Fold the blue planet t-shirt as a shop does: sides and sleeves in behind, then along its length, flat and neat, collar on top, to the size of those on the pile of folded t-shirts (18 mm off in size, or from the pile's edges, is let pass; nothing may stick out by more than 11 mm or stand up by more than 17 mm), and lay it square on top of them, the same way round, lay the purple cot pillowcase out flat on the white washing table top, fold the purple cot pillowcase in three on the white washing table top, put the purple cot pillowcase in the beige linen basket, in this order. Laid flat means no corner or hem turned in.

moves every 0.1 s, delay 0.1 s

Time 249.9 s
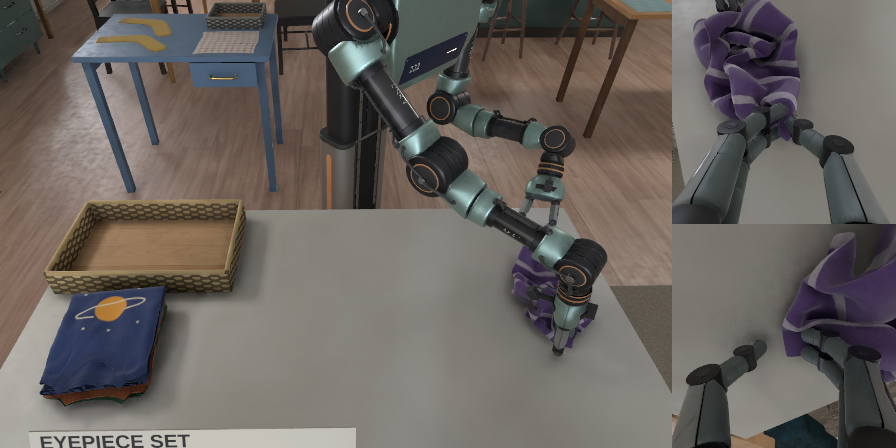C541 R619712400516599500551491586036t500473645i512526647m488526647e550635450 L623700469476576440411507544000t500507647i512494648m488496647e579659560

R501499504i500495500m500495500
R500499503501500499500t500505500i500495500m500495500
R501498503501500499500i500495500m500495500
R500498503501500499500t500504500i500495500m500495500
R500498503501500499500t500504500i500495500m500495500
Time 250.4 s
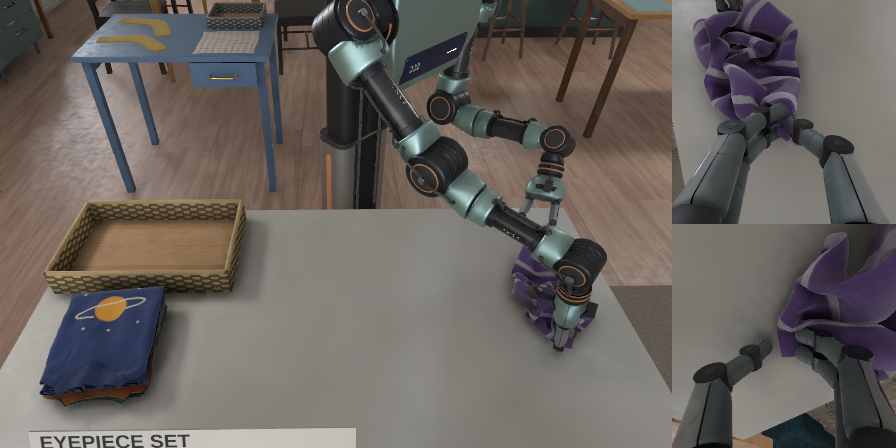C541 R620712401518598502551489585022t500480645i512519647m488519647e550636450 L623700469476576440411507544000t500507647i512494648m488496647e579659560

R500499504502500500500t500504500i500495500m500495500
R501499504t500504500i500495500m500495500
R501499503501500499500t500504500i500495500m500495500
R501499503t500504500i500495500m500495500
R500498503501500499500t500504500i500495500m500495500
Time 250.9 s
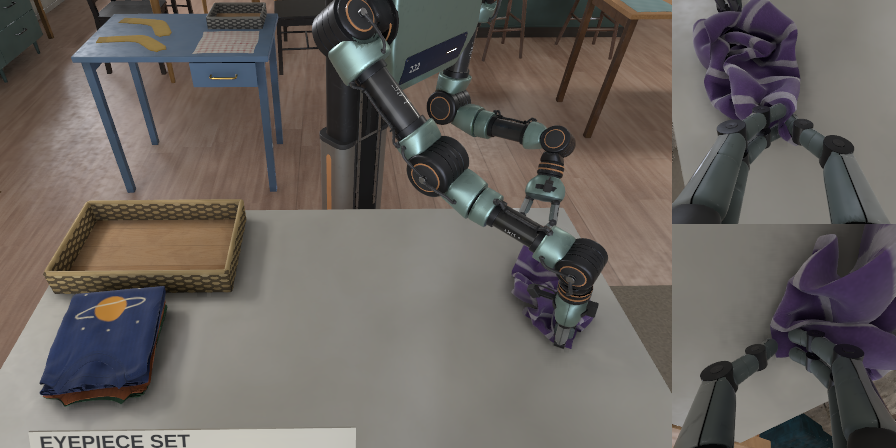C541 R620712402518598504551487585010t500485645i512512647m488512647e550635450 L623700469476576440411507544000t500507647i512494648m488496647e579659560

R501498504502500499500t500504500i500495500m500495500
Rt500504500i500495500m500495500
R500499502t500504500i500495500m500495500
Rt500504500i500494500m500495500
Rt500505500i500495500m500495500
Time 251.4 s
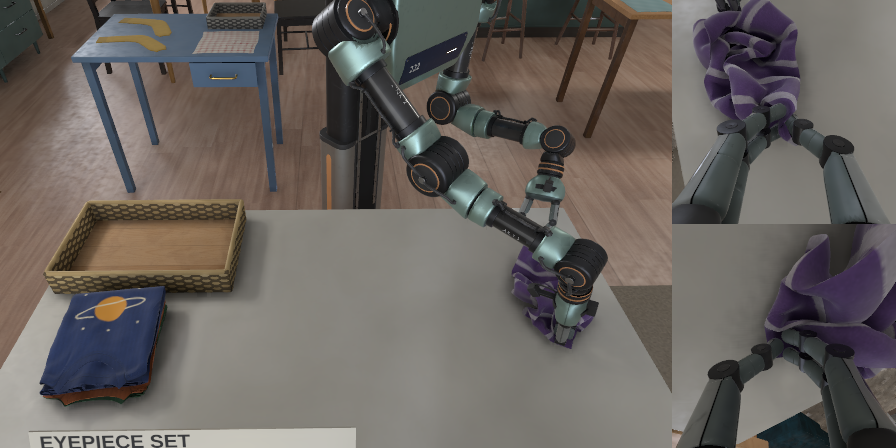C541 R621712403520598506550484585000t500491645i512505647m488505647e550635450 L623700469476576440411507544000t500507647i512494648m488496647e579659560

Rt500505500
Rt500505500
Rt500503498i500496498m500496498
Rt500508496i500492496m500492496
Rt500512494i500489495m500489495
hold
Rt500512494
hold
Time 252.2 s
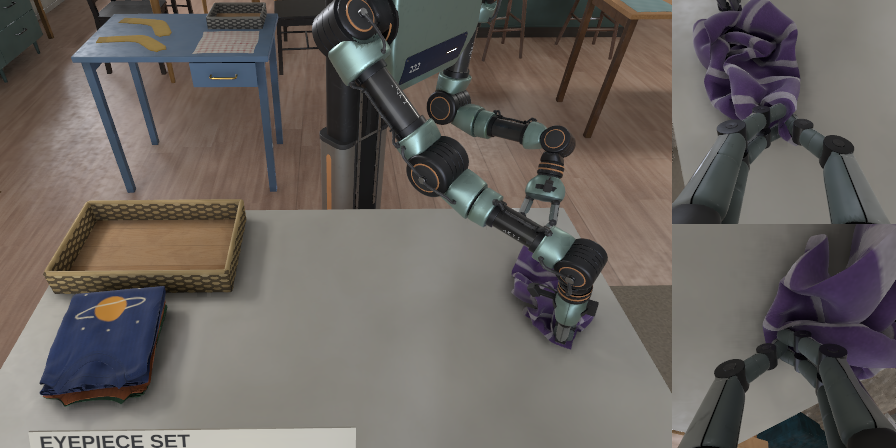C541 R621712404520598506551484585000t500496645i512501647m488501647e550635450 L623700469476576440411507544000t500507647i512494648m488496647e579659560

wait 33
R499494500
R499490500
R498487500
R498489500
R499492500
hold
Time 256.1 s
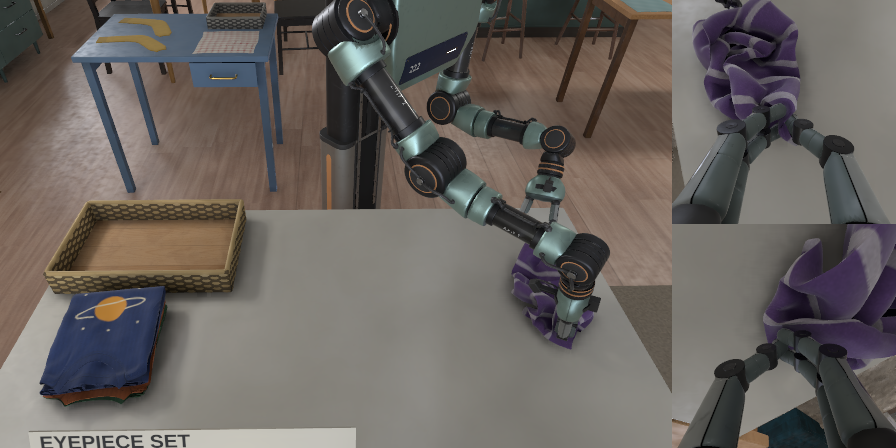C541 R621708403520598506551484585000t500496645i512501647m488501647e549636450 L623700469476576440411507544000t500507647i512494648m488496647e579659560

hold
Rt500499500i500503499m500503499
hold
Ri500503500m500503500
Rt500502499i500500499m500499499
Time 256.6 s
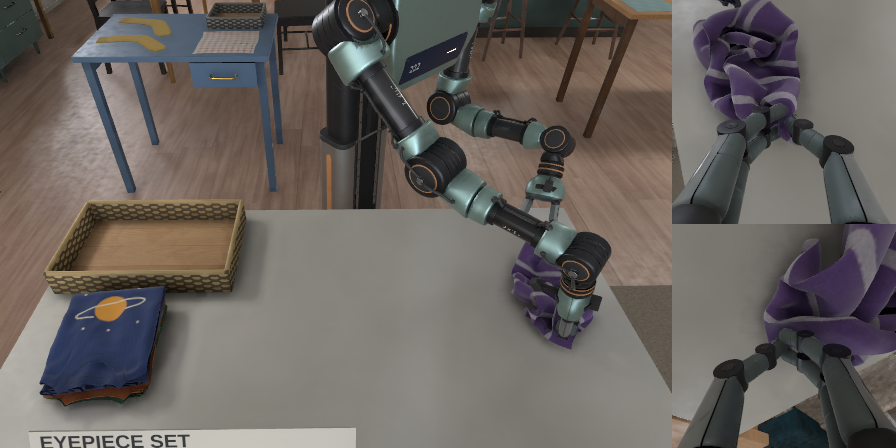C541 R621707403520598506551484585000t500494646i512503647m488503647e549636450 L623700469476576440411507544000t500507647i512494648m488496647e579659560

Rt500503499i500498499
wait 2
R499497500t500496500i500504500m500504500
R498496500499500501500t500483501i500516501m500516501
R498494500498500501500t500477500i500524500m500520500
R498493501498500502500t500477500i500523500m500523500
R498492501498500502500
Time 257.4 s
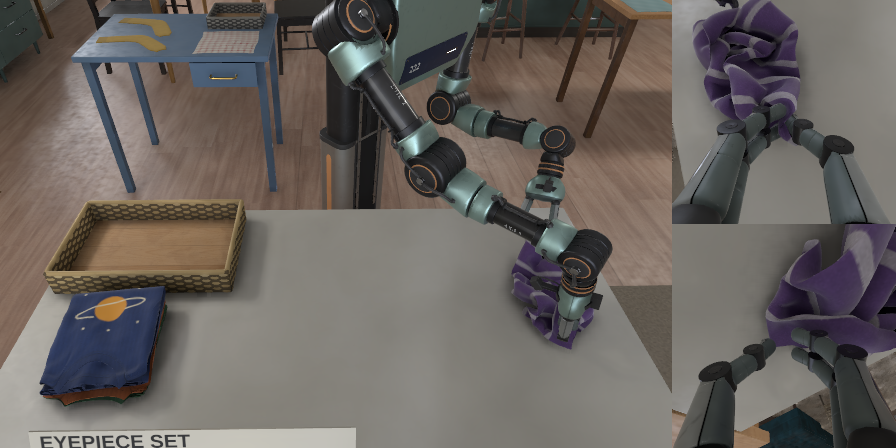C541 R621706403519598505551486585016t500483646i512516647m488515647e549637451 L623700469476576440411507544000t500507647i512494648m488496647e579659560

R499492500498500502500
R498493500497500502500t500497500
R498493500497500502500
R498494500
R498495500499500501500
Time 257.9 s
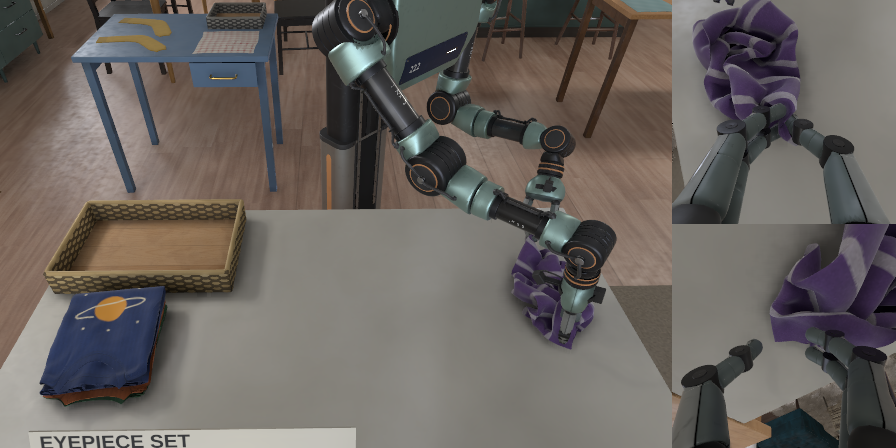C541 R620702402515599501551492586046t500468645i512531646m488531647e550637453 L623700469476576440411507544000t500507647i512494648m488496647e579659560

R499497500499500501500
R499498501
hold
hold
hold
R499501501
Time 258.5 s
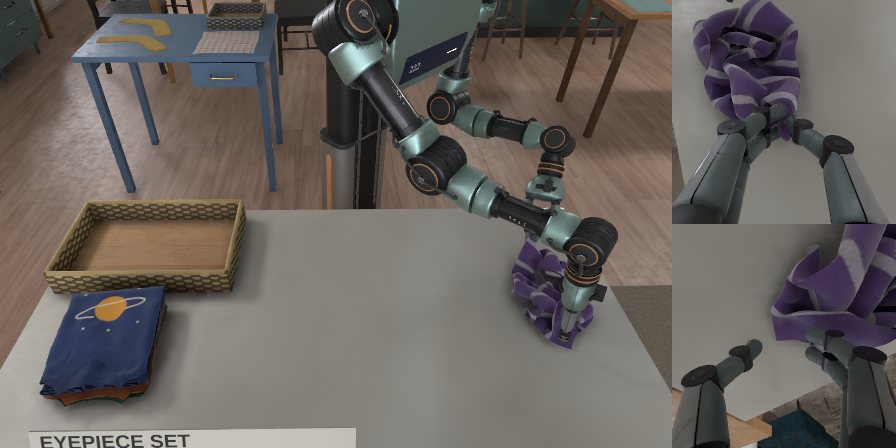C541 R620702402514599500551493586046t500468645i512531646m488531647e550637453 L623700469476576440411507544000t500507647i512494648m488496647e579659560

R499503500
R499505500
R499506499500500501500
R499507499
R499507499
